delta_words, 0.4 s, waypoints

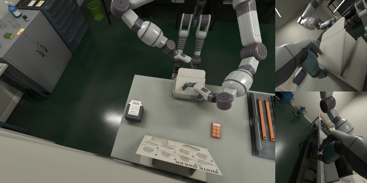R 280 1027 720, 15 92 -35, 89 -28 -35, 10, tips 21 43 153, 30 73 154, 6 74 154. L 266 1001 496, -47 86 19, 54 45 -71, 73, tips 21 -11 154, 31 -106 155, 6 -104 155. Base. Camera 1094, -10 88 47, 99 12 0

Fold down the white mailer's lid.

R right 11 up 54 near 6 tipaway 16 cw 7 tipleft 1 open 1t500500501i500500500m500500500 L right 3 down 10 away 3 tipnear 9 ccw 1 tipright 7 close 3t500499500i500506500 B500500500
